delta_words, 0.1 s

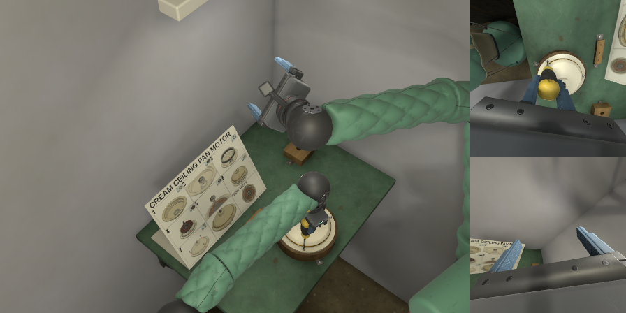R 38 775 781, -36 31 88, 52 -72 46, 110. L 163 1305 712, -1 100 0, -48 0 88, 31. Camera 2392, -4 80 60, 100 4 0

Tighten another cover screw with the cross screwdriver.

R right 0 L left 1 down 2 tipnear 1 cw 28 tipright 1 close 11
